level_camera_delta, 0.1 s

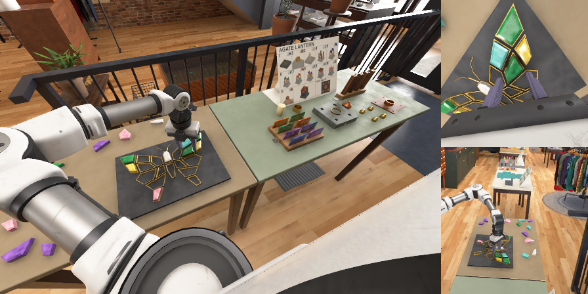R -133 510 435, 0 100 0, 99 0 -14, 49. Base. Camera 574, 0 76 65, 100 0 0

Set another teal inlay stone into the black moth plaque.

R499491500500500500500 B500500500
